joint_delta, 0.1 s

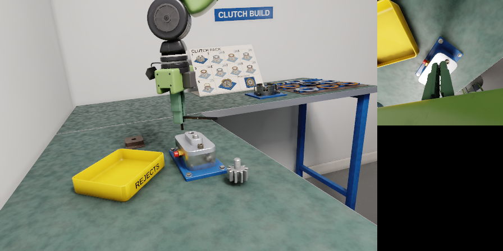R joints 1 45 83 0 52 17, 974 -19 84, 0 0 -100, -32 -95 0, 5. Torso joints 595. Base. Camera 886 571 260, 11 -95 -29, -99 -9 -8

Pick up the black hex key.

R510496509493495655495 B500500500
